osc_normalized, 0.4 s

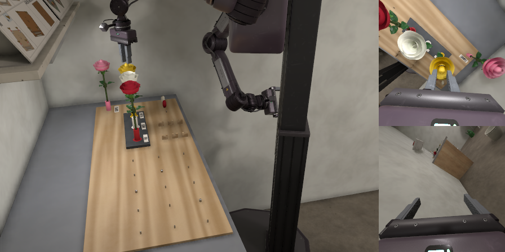R -102 -291 883, -82 -55 -18, -21 58 -79, 110. L 554 -14 1154, 0 0 -100, 86 -51 0, 23. Base. Camera 13 1258 1552, 20 -86 -46, -98 -21 -4

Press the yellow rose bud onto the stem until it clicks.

[0.000, 0.000, 0.000, 0.000, 0.000, 0.000, -1.00, 0.000, 0.000, 0.000, 0.000, 0.000, 0.000, 0.99, 0.000, 0.000, 0.000]
